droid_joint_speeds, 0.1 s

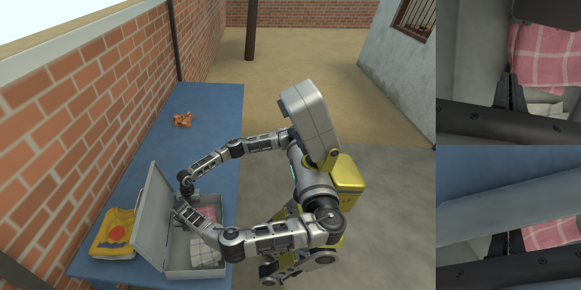R joints 71 6 -80 47 -99 81 123, 544 -28 31, -9 17 -98, -99 -11 7, 5. L joints 84 15 -108 60 105 -65 -44, 535 63 31, -5 -18 -98, -99 -8 7, 2. Torso joints 397. Base. Camera 357 609 1013, 6 -76 -65, -100 -6 -1

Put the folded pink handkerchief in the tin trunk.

[0.00, 0.06, -0.01, 0.13, -0.04, -0.05, 0.06, 0.79, 0.04, 0.03, -0.02, 0.08, -0.06, 0.06, 0.10, 0.75, 0.000, 0.000, 0.000, 0.00]
